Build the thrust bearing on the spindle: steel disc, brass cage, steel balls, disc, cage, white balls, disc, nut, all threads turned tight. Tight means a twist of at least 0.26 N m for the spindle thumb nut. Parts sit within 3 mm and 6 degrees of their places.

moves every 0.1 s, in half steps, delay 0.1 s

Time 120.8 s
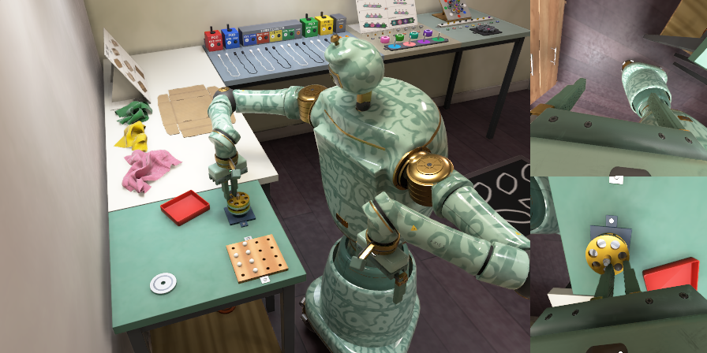C536 R463715516500600500418500442017e458666589 L557701414507600504451500587110e617660383

R491486439500526500500
R494494426500534500500
R500498425500536500506
R515498432500536500500
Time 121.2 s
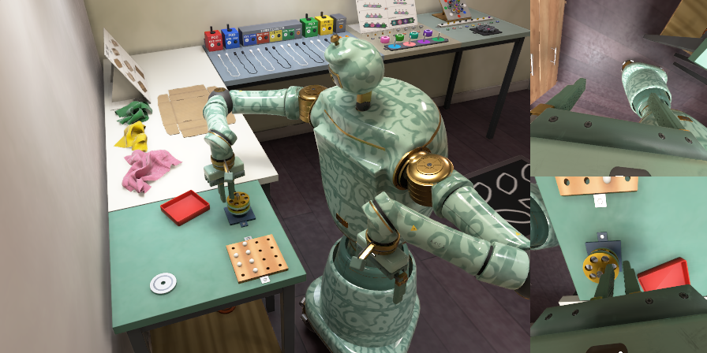C536 R461711504500600500409500459018e454662574 L557701414508600504451500587110e617660383

R528500438500538502500
R539504442498538502500
R541510445498538500500
R539522442498536500500
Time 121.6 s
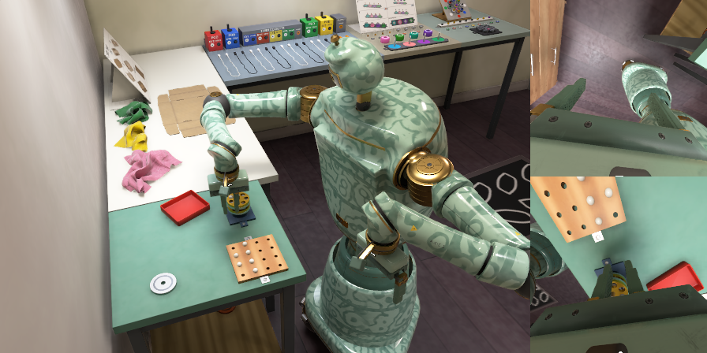C536 R466712492500600500402500482023e454660564 L557701414507600504451500587110e617660383

R534532439500532500500
R525538444500524500500
R517536452498514500500
R510528469498506500500
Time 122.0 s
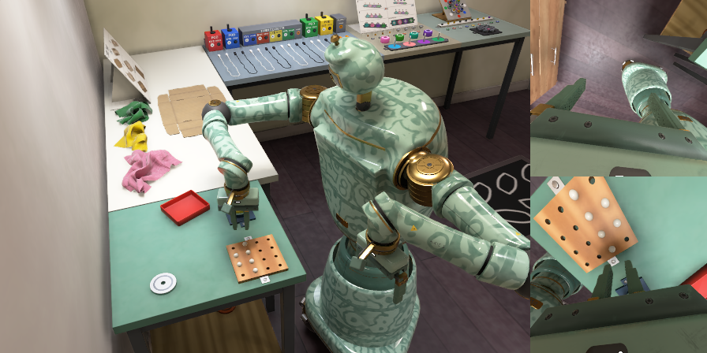C536 R473718480500600501400500505023e455661550 L557701414508600504451500587110e617660383

R505516483
R503506493
hold
R502500500
